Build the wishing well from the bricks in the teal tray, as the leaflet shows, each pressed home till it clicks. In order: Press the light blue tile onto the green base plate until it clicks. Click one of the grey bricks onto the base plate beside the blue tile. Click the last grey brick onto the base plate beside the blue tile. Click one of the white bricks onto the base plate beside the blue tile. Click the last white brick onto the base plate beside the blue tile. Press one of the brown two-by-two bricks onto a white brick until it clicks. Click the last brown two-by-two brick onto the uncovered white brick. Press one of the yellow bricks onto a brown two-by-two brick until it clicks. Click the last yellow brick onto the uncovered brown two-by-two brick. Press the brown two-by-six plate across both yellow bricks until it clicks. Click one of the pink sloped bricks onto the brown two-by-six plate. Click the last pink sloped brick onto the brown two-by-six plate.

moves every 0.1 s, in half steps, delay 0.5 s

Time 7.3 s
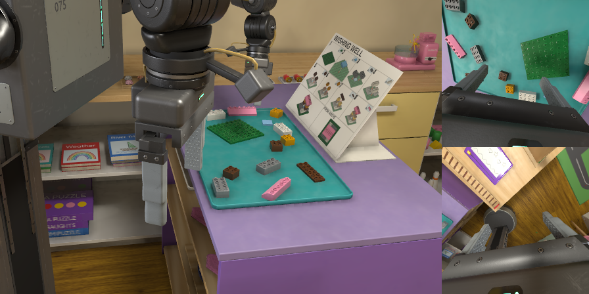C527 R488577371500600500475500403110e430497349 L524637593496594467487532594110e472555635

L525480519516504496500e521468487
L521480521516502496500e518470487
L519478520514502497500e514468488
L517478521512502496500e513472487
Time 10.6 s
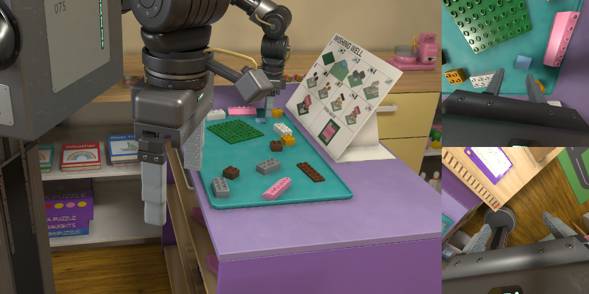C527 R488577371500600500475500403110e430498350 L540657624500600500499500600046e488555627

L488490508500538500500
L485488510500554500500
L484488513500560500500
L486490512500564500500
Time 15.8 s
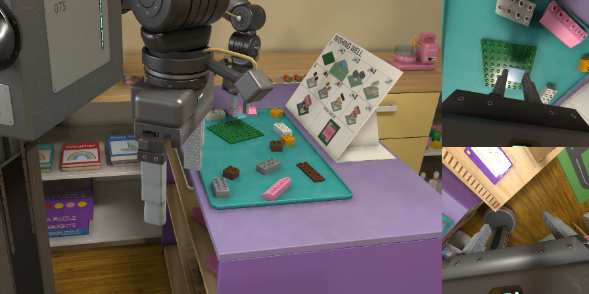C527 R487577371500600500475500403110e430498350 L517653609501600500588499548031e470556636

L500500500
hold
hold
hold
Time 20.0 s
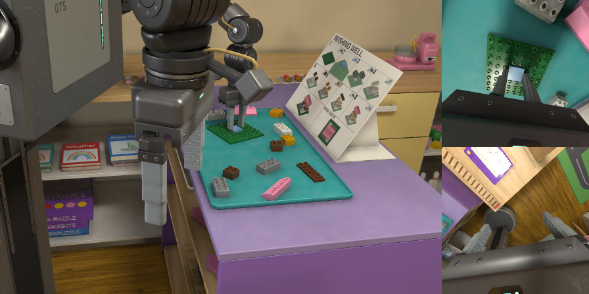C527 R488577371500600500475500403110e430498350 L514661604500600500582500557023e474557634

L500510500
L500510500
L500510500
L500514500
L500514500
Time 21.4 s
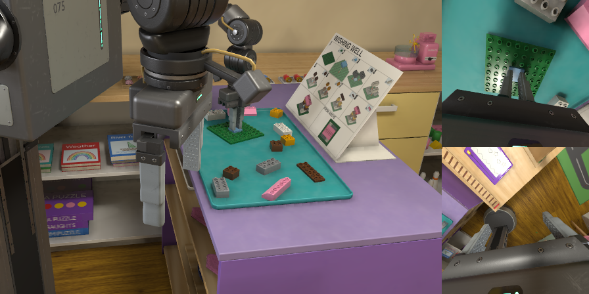C527 R487577371500600500475500403110e430498350 L514662604500600500582500557013e474558634

L489488394500514500500e572494464
L488494392500514500500
L488492392500514500500
L486492391499514503500
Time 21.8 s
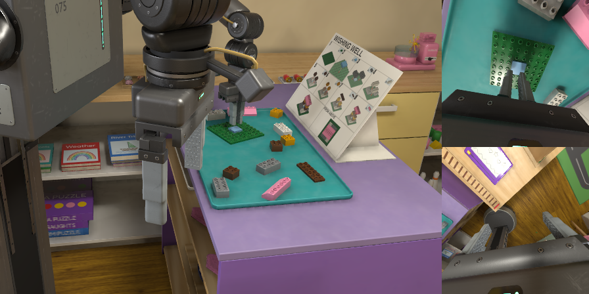C527 R487577371500600500475500403110e430498350 L513656600500600500583500555020e473557634

L486492391499514503500
L487494390500516500500
L487494390500516500500e592500398
L487492393498514501500e581496390
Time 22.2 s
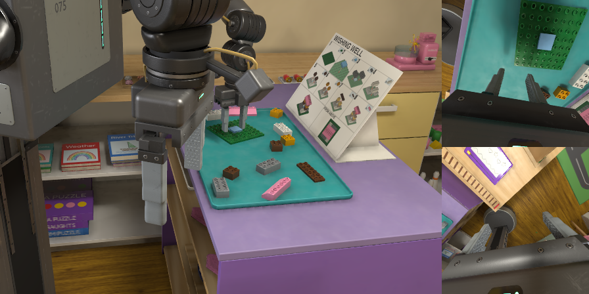C527 R488577371500600500475500403110e430497350 L511653582501600500588499548046e487556627

L486492391498514501500
L486492391500514500500
L487494393500514500500e560480365
L487508403498514501500e545488375
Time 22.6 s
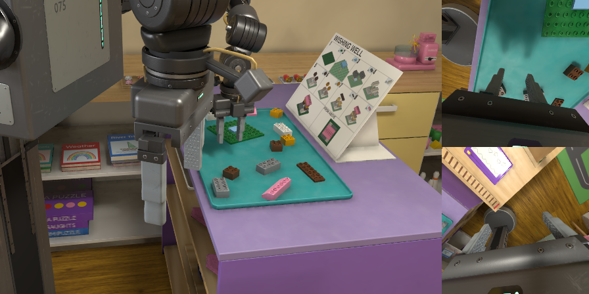C527 R488577371500600500475500403110e430497350 L508651556500600500593500537046e506557611

Re502500499 L491522420500512500500
L493534454500508500500
L499534480
L498528501
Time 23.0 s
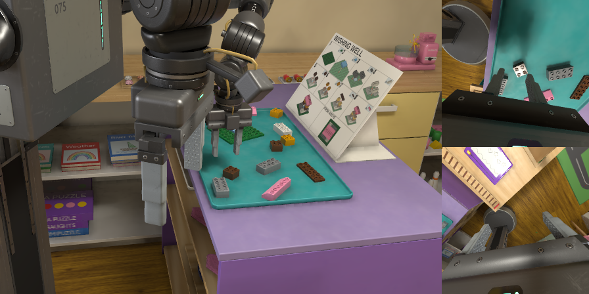C527 R488577371500600500475500403110e430498350 L505650537500600500596500528046e522557586

hold
hold
hold
hold
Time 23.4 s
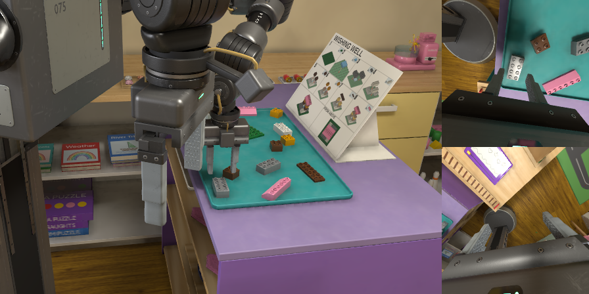C527 R488577371500600500475500403110e430497350 L503653517500600501598500519046e529557564

hold
hold
L500514500
L502528499
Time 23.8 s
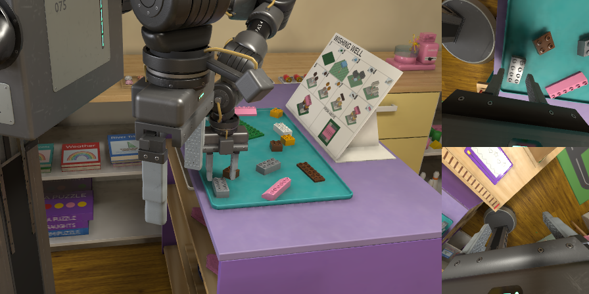C527 R488577371500600500475500403110e430497349 L503657517500600500598500519046e529560564

L500532500
L500524500
L498514501
hold
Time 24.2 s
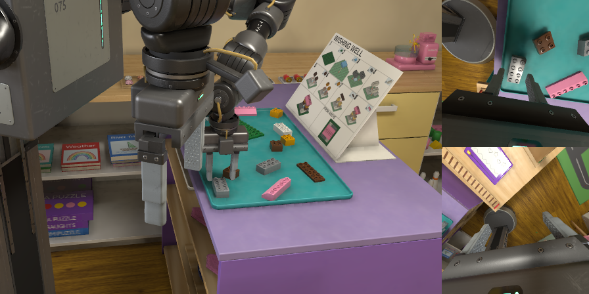C527 R488577371500600500475500403110e430497349 L503657517500600500598500519046e529560564

hold
L500500500500500500477
hold
hold
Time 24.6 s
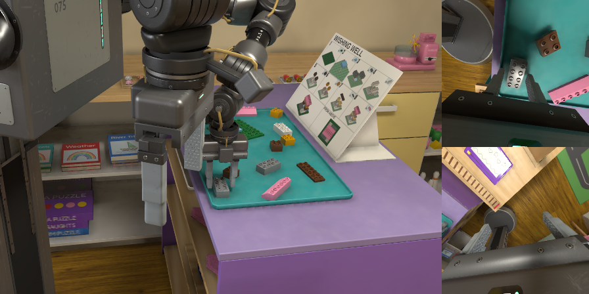C527 R488577371500600500475500403110e430497349 L503662517500600500598500519046e528565564

hold
hold
hold
L500480500500500500490
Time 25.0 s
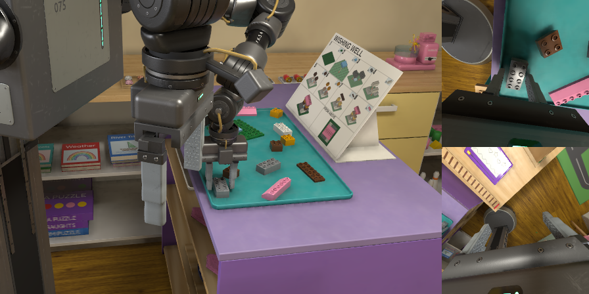C527 R488577371500600500475500403110e430497349 L503663517500600500598500519037e528566564

L501460506500502500500
L505450529500512500500
L508454556500522500500
L512470581500532500500
L513486597500540500500
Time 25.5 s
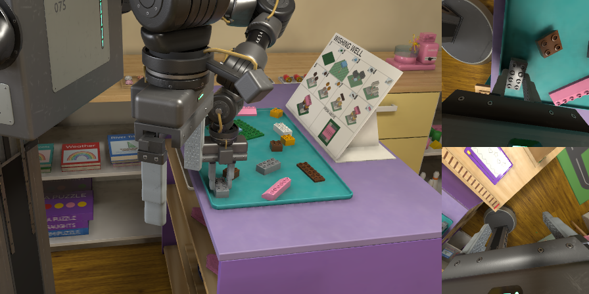C527 R488577371500600500475500403110e430497349 L503663517500600500598500519031e528566564

L516494604501542502500e448488620
L516496604500542500500e438486618
Re501504502 L515496602500544500500e430488611
Re502502499 L513496601500544500500e424492603
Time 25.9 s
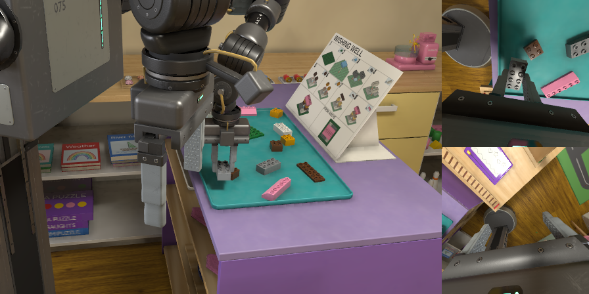C527 R488577371500600500475500403110e430497349 L504653524501600500600499508030e527558572

L515494602502544499500
L515496602502544499500
L516496604502544499500
L515496602500544500500
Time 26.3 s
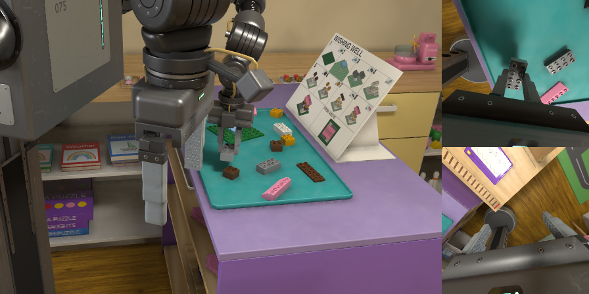C527 R488577371500600500475500403110e430498350 L508652546500600499597500478030e517555596

L515494602500544500500
L513498598502542499500
L512514586502534499500
L511530566500526500500
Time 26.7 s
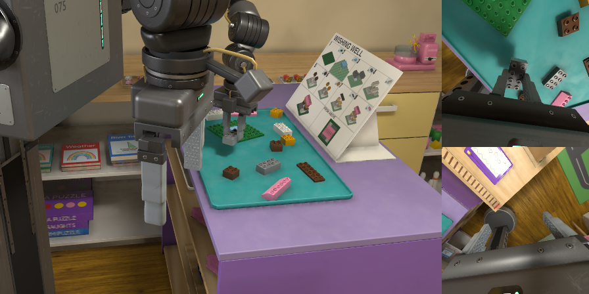C527 R488577371500600500475500403110e430498349 L511651567500600500585500448030e500554617

L506536539500516500500
L504534516
L501524502502502499500
L499512498
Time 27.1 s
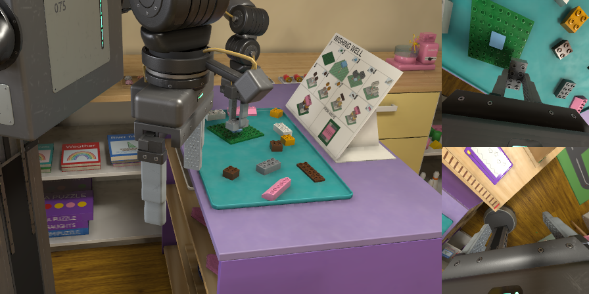C527 R487577371500600500475500403110e430498349 L514650588500600500566500425030e482554630

hold
hold
L500500500
hold
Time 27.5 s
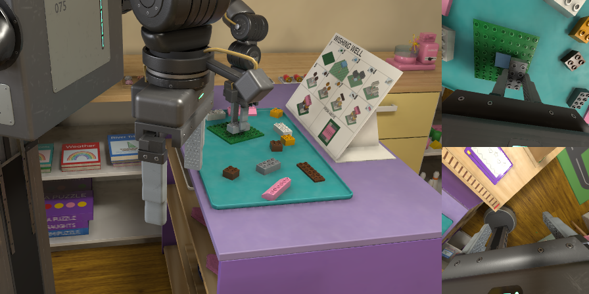C527 R488577371500600500475500403110e430498349 L515657595500600500559500419030e479556632

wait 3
L499504498
L497510499
hold
L498506501
hold
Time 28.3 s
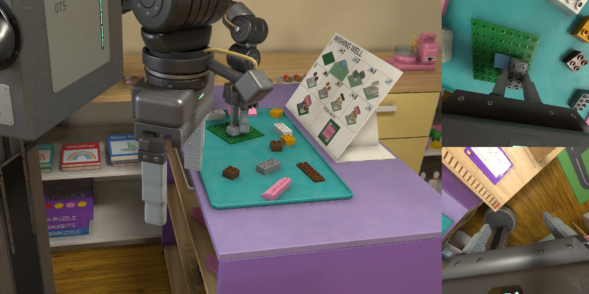C527 R488577371500600500475500403110e430498349 L515659595500600500558500419030e479556632

L498502501
L500504500
L501506502
hold
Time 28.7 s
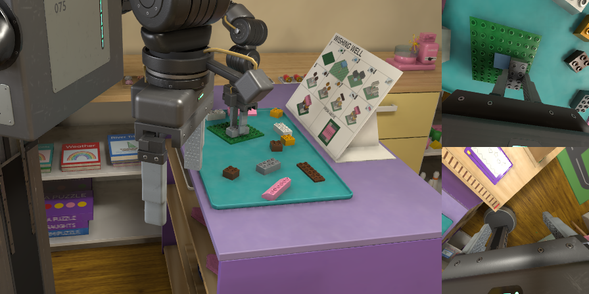C527 R488577371500600500475500403110e430498349 L515660595500600500558500419030e480557631

L504504504
L504504503
L501508502
L499516498
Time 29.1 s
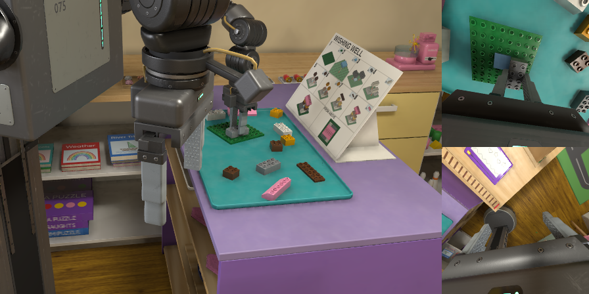C527 R487577371500600500475500403110e430498349 L515660595500600500558500419030e480557631

L499526498
L499528498
hold
hold
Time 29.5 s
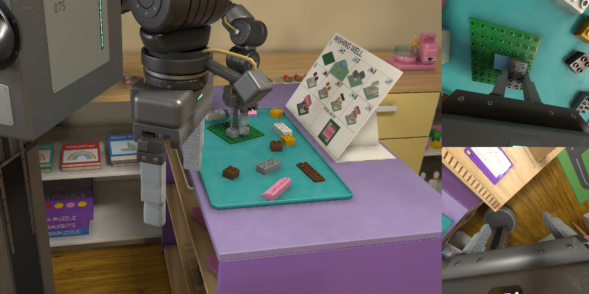C527 R487577371500600500475500403110e430498349 L515661595500600500558500419030e480557631

hold
L500512500
L500504500498500501510
L500502500498500501509
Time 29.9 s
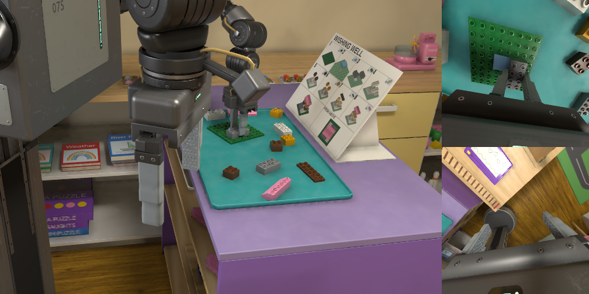C527 R487577371500600500475500403110e431498349 L515661595500600501558500419030e481557631

hold
hold
L497494499
L498476501
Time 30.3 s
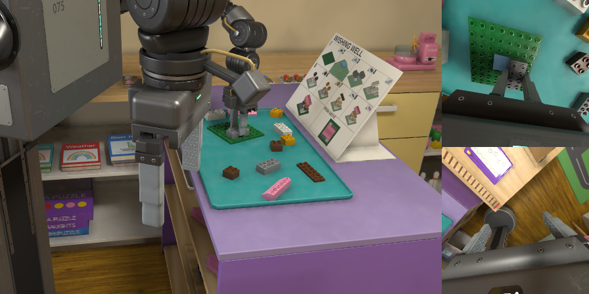C527 R487577371500600500475500403110e430498349 L515661595500600501558500419030e481557631

L502456495
L513444471500498500500
L521444445500496500506e539480480
L533464419500494500500e571480462
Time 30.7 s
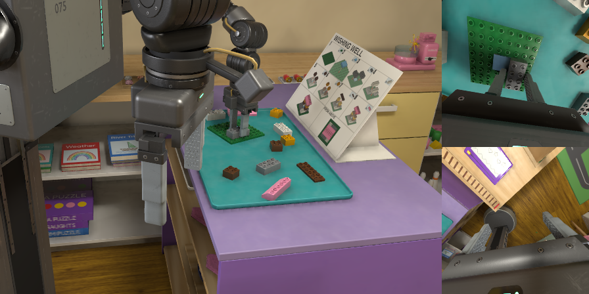C527 R488577371500600500474500403110e430498349 L515662595500600500558500419039e480557631

L543486403500494500500
L544498395501494502500
L543498394500492500500
L541498394500492500500
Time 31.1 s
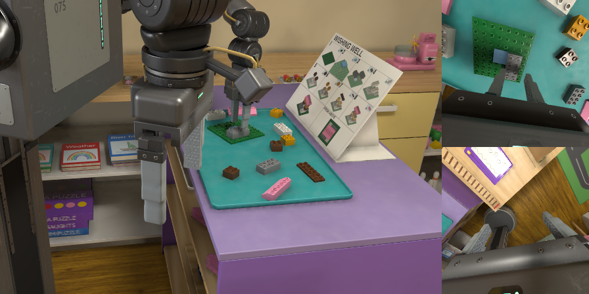C527 R487577371500600500475500403110e430498349 L517652592500600500559500419039e479556632

L542500396498494501500
L538512407498494501500e569502419
L532526421500494500500
L519536453499496498500
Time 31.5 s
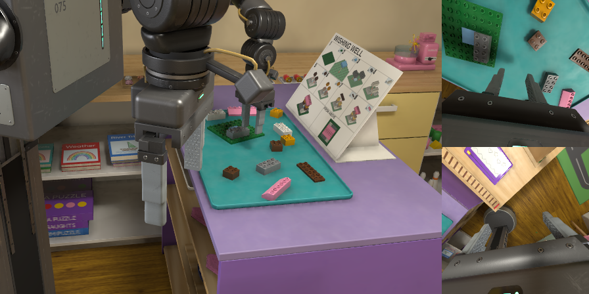C527 R488577371500600500475500403110e430498349 L525649572500600501563501422045e496553621

L509536482
L502524499
hold
hold
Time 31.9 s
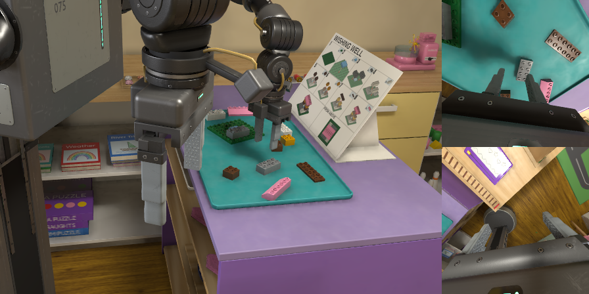C527 R488577371500600500475500403110e430498349 L532650553499600500566500425045e513553603

hold
hold
hold
hold
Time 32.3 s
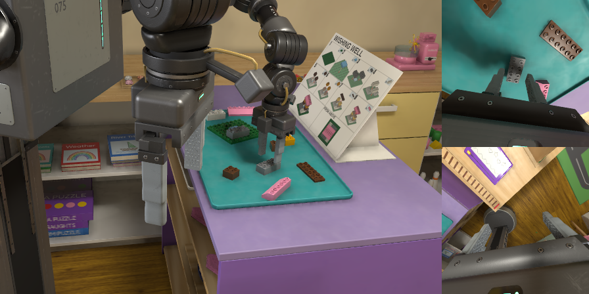C527 R488577371500600500475500403110e430498349 L535657547500600500567500426045e517557596

L500514500
L502528499
L500532500
L500524500
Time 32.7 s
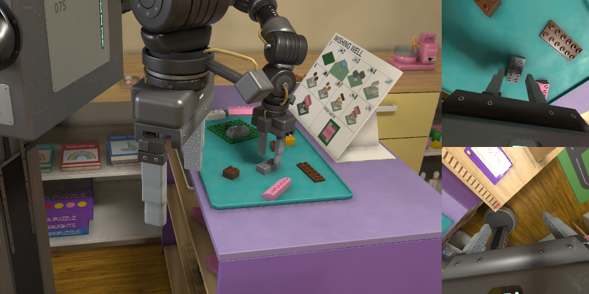C527 R488577371500600500475500403110e430498349 L535657547500600500567500426045e517557597

L500514500
hold
hold
L500500500500500500477
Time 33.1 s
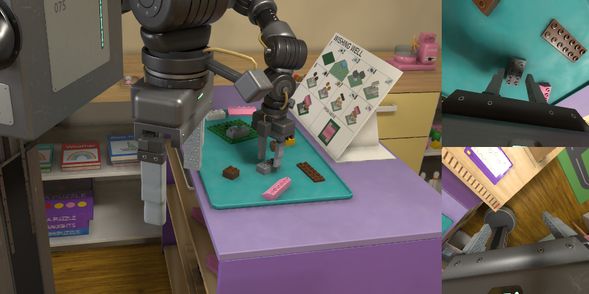C527 R487577371500600500475500403110e430498349 L535660547500600500567500426045e517559596

L500500500
hold
hold
hold
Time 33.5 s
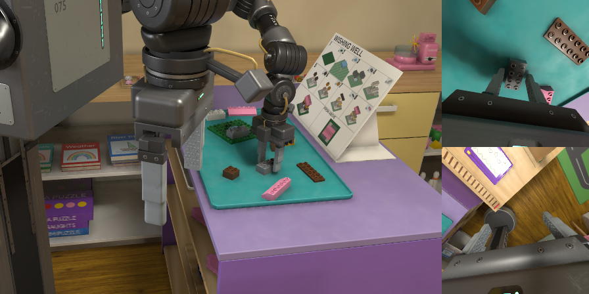C527 R488577371500600500475500403110e430498349 L535663547500600500567500426045e517561595

hold
L499480503
L496462511
L488456535500502500500
L476464564501504502500
L468476583501504502500
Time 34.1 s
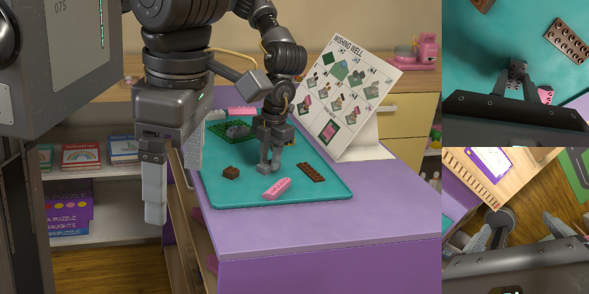C527 R488577371500600500475500403110e430498349 L535663547500600500567500426031e517561595

L467486595500504500500e437484576
L466492597500504500500
L467492595500506500500
L465492596
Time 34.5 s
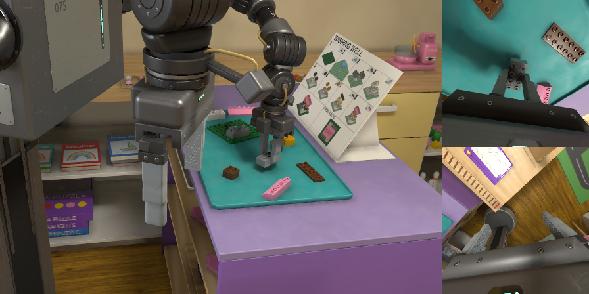C527 R488577371500600500475500403110e430498349 L534657550500600500567500426031e515557599

L466492597500504500500
L467492599500506500500
L466494597
L466494597502504499500
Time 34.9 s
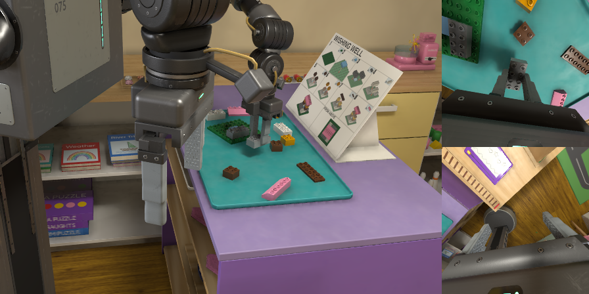C527 R488577371500600500475500403110e430498349 L529653566500600500565500424031e502554615

L467494595502504499500
L472510583501504502500
L478528563501504502500
L487536538
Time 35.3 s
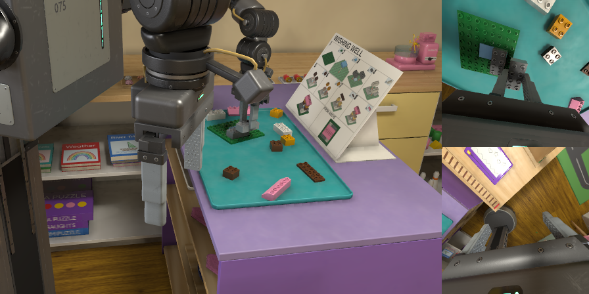C527 R488577371500600500475500403110e430498349 L521651589500600499562499421031e484554629

L495534516
L499522503
L499512498
hold
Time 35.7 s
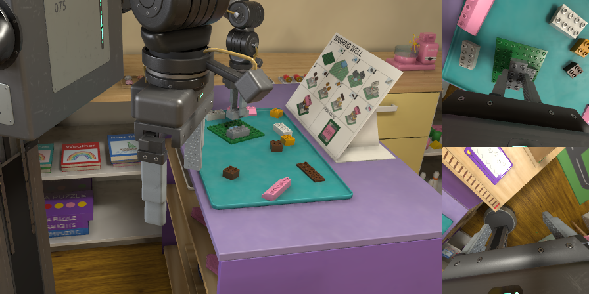C527 R487577371500600500475500403110e430498349 L514651608500600500559500419031e468556637

hold
hold
hold
hold
